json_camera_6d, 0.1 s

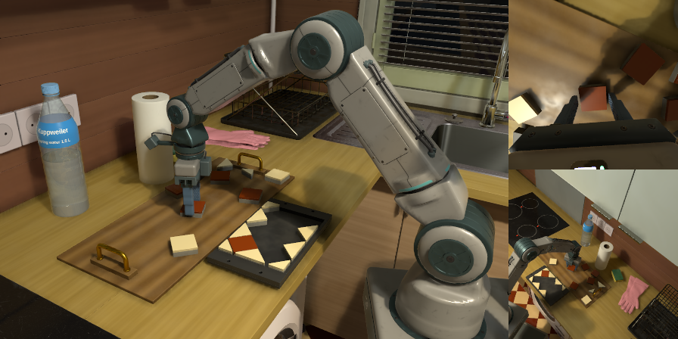R -143 77 1058, -1 90 43, 9 -43 90, 57. Base. Camera 559, 2 -90 -43
{"arm": {"position": [-0.143, 0.077, 1.058], "rotation": [-0.996, -0.049, 0.076, 0.090, -0.426, 0.900], "gripper": 0.057}, "base": [0.000, 0.000, 0.000]}

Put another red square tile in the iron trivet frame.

{"arm": {"position": [-0.143, 0.078, 1.059], "rotation": [-0.996, -0.049, 0.076, 0.089, -0.426, 0.900], "gripper": 0.057}, "base": [0.000, 0.000, 0.000]}
